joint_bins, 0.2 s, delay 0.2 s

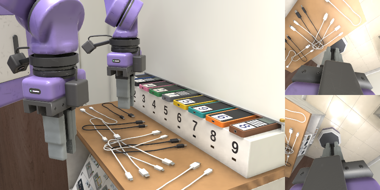R joints 150 28 38 126 -32 -65 78, 384 -128 176, 0 0 -100, 1 -100 0, 14. L joints 158 20 31 127 -23 -57 68, 381 132 177, 0 0 -100, 1 -100 0, 15. Torso joints 775. Base. Camera 657 -482 387, -34 90 -27, 93 36 0

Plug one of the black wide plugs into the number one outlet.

128 128 128 128 128 128 128 39 127 128 128 127 128 128 128 39 128 128 128 153
